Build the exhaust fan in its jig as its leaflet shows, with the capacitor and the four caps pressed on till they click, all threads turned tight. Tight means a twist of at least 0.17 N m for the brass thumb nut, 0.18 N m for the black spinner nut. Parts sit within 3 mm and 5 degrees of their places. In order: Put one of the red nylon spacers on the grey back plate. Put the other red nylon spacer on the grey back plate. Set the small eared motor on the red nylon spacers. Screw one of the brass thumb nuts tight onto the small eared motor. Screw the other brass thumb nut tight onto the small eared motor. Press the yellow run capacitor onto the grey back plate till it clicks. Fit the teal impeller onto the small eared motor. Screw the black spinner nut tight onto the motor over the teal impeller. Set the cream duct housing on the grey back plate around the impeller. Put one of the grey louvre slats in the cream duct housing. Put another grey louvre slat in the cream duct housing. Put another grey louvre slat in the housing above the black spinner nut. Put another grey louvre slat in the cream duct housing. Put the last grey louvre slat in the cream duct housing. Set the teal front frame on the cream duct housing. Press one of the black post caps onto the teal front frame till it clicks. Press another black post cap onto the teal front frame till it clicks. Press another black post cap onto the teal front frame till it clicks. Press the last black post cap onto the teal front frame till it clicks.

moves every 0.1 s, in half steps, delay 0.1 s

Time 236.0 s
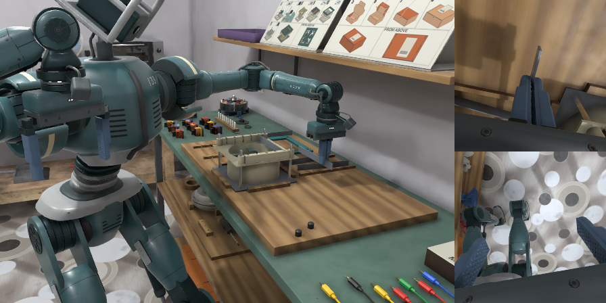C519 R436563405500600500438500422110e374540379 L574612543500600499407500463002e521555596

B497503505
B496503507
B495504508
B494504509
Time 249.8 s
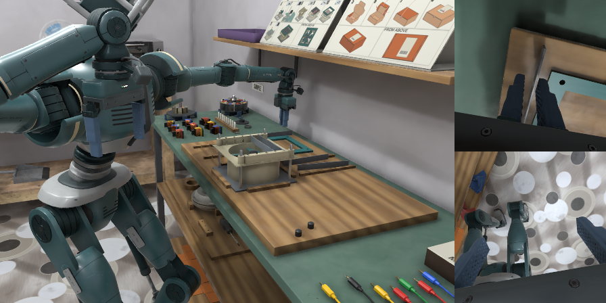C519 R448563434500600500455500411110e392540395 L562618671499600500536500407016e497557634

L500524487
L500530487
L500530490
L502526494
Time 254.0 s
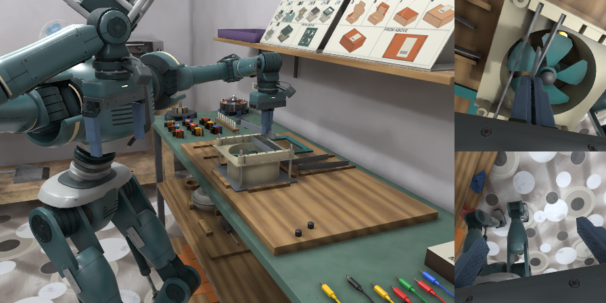C519 R448563434500600500455500411110e393540394 L530593556499600500413500451002e506552626

L487518450499518502500
L492516475498510499500
hold
hold
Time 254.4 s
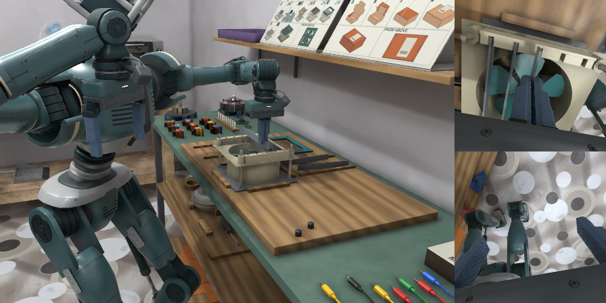C519 R448563433500600500455500411110e393540394 L526597545499600500407499464002e512553618

hold
L501500498
L500500500
L497502503
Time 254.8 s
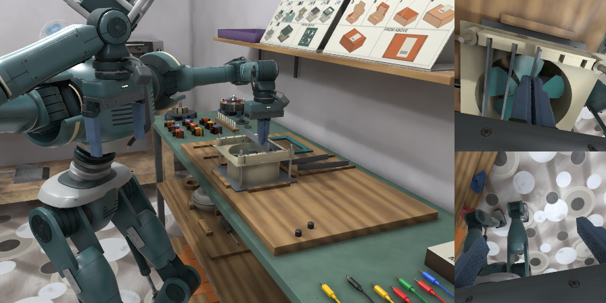C519 R448563434500600500455500411110e393540394 L526597545499600500407499464002e512553618

L495504506
L495504506
L496506505
L499508502
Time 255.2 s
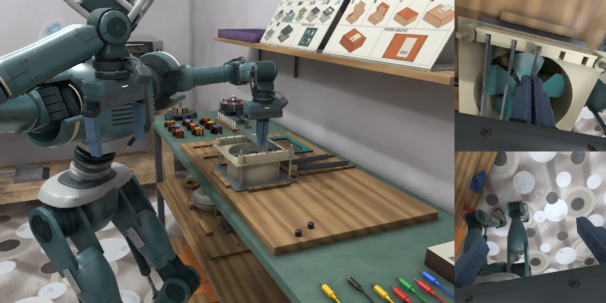C519 R448563434500600500455500411110e393540395 L526597546500600500407499464002e511554619

L500510500
L500512500
L500512500
L500512500
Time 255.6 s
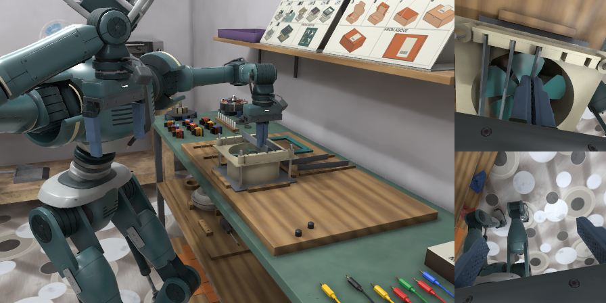C519 R448563434500600500455500411110e393540395 L525600546499600500407499464002e511554619

L500512500
L500512500
L500512500
L500512500
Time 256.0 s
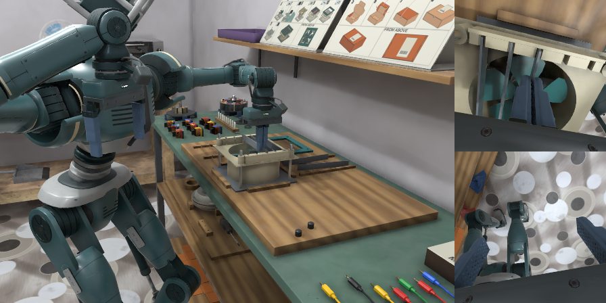C519 R448563434500600500455500411110e393540395 L525602546499600500407499464002e511555619

L499512502
L500512500
L500508500
L500500500
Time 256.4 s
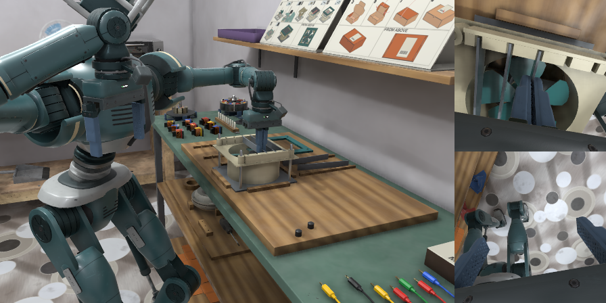C519 R448563434500600500455500411110e393540394 L525604546499600500407499464002e511556619

hold
hold
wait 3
L500500500500500500514
hold
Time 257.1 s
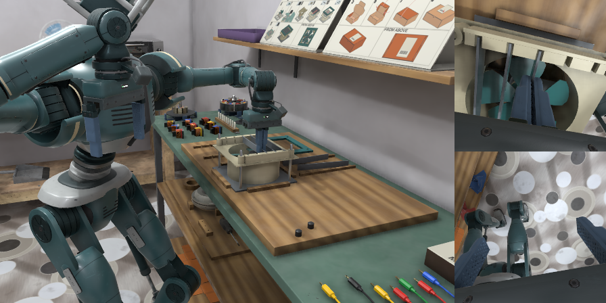C519 R448563434500600500455500411110e393540395 L525604546499600500407499464002e511556619

hold
hold
L500496500
L500480500
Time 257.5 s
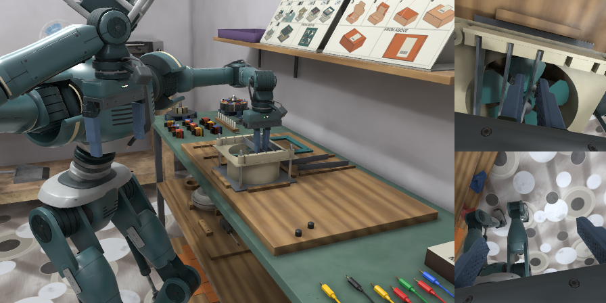C519 R448563434500600500455500411110e393540395 L525604546499600500407499464016e511556619

L502466501500498500500
L504468511500492500500
L507478526500486500500
L514488556500472500500
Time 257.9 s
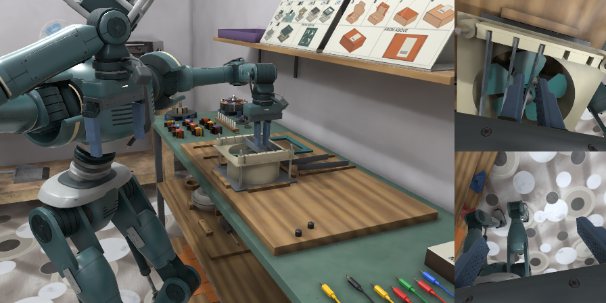C519 R448563433500600500455500411110e393540395 L526599548500600500408499461016e511554620

L521494578500460500500
L533498592501450498500
L542500594501444498500
L547500588502442501500
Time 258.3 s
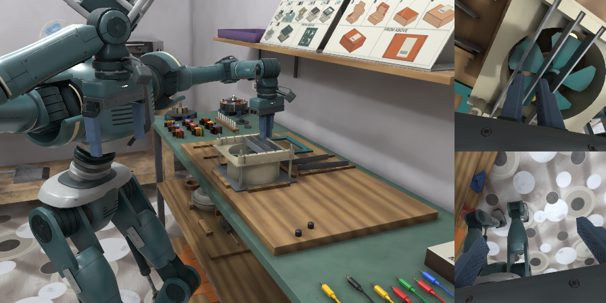C519 R448563434500600500455500411110e393540395 L531597564500600500424500435016e501554630

L550504578502446501500
L552518566501450498500
L554532557501452498500
L561542555501450498500
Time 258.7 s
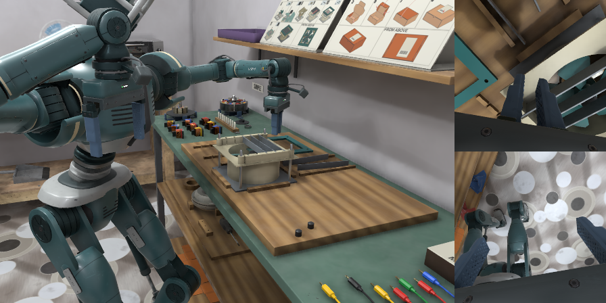C519 R448563434500600500455500411110e392540394 L542600579500600500455500411016e494554636

L570546553501446498500
L581542549501444498500
L591534541501442498500
L595530532501442498500e548506461
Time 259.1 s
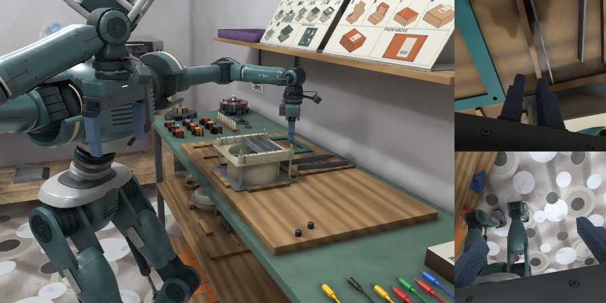C519 R448563434500600500455500411110e392540394 L558608590500600500493500400016e496555634

L595528524501446498500
L588524516501452498500
L575524510501462498500
L554522503500474497500
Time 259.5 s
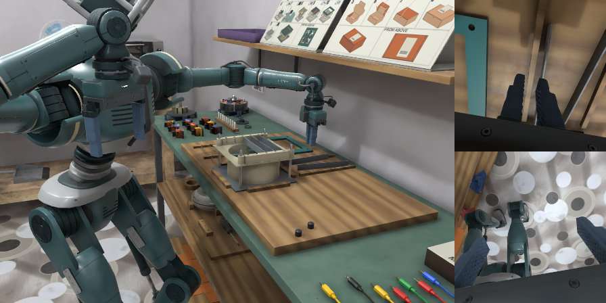C519 R448563434500600500455500411110e393540395 L577614595499600500531501405016e506557625

L533518498500484497500
L514510499
hold
hold
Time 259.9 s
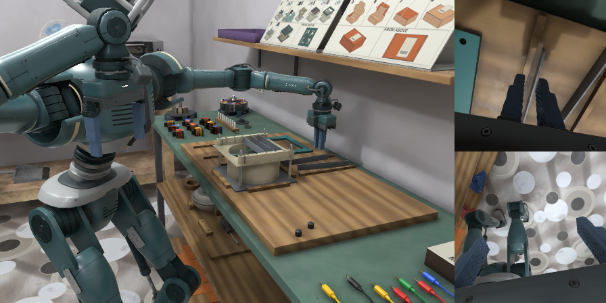C519 R448563434500600500455500411110e393540395 L583617595500600500540500409016e511559618

L500500497
L499510492
L497524485500502500500
L496532483
L494532485
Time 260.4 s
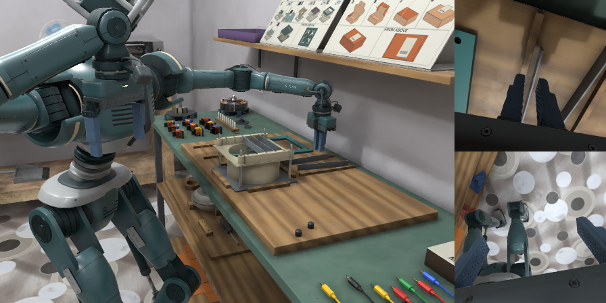C519 R448563434500600500455500411110e393540394 L582620593500600500540500408016e512560618

L496528492
L500520497
L500512500
hold
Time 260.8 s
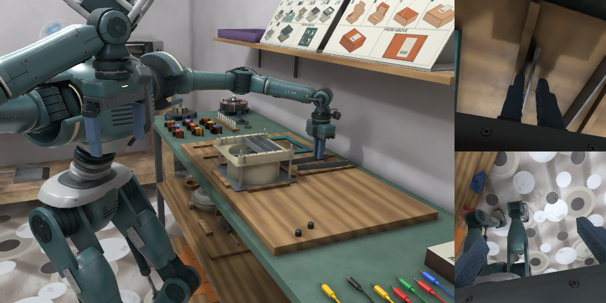C519 R448563434500600500455500411110e393540394 L582625591500600500540500408016e512561617

hold
L500502500500500500484
hold
hold
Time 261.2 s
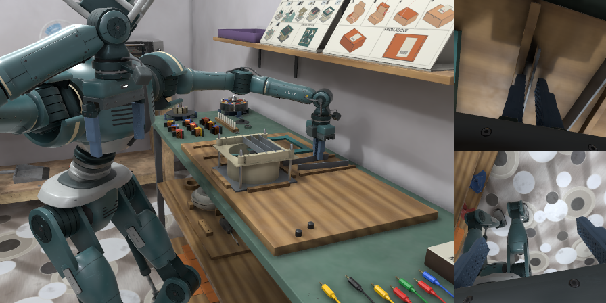C519 R448563434500600500455500411110e393540394 L582626592500600500540500408009e512562617

hold
L500492497
L500474497
L500462500500504500500
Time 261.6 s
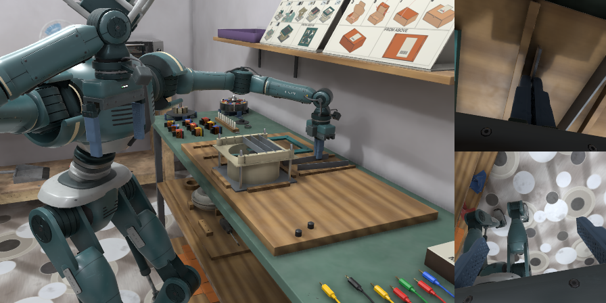C519 R448563434500600500455500411110e393540395 L582625591500600500539500408002e512561618

L500466500500508500500
L500478500499514502500
L500486500499524502500
L498488499500532500500
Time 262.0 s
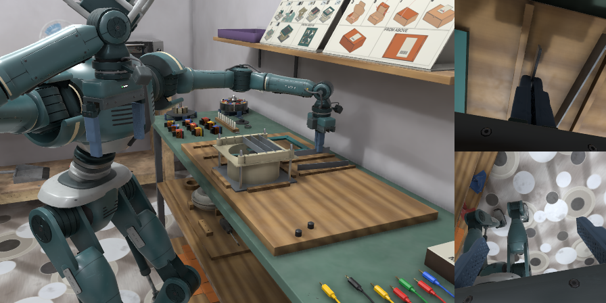C519 R448563434500600500455500411110e393540394 L582618591500600500532500405002e512560618

L497490497500536500500
L495490496500538500500
L494490495500538500500
L492490494500538500500
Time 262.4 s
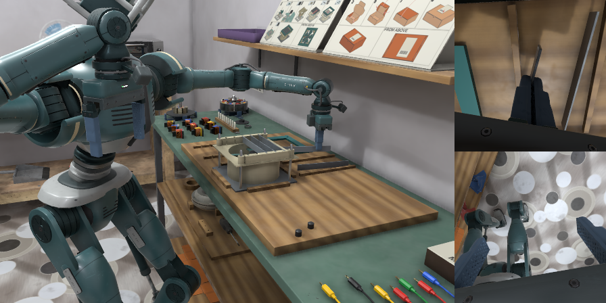C519 R448563434500600500455500411110e393540394 L581616591500600500506500400002e511559619

L491490492500538500500
L489490491500538500500
L486490489502538501500
L485490487500538503500
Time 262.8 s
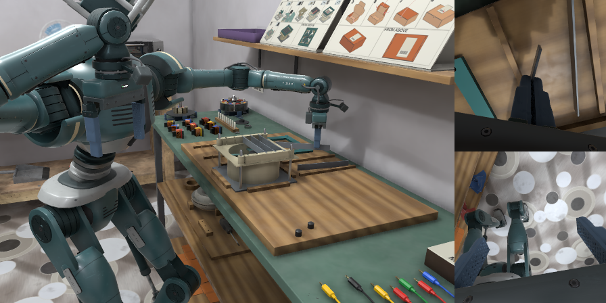C519 R448563434500600500455500411110e393540394 L579614589501600500478500402002e510558620

L482490485499538502500
L478490482500538500500
L474490478500538500500
L471490476499536502500
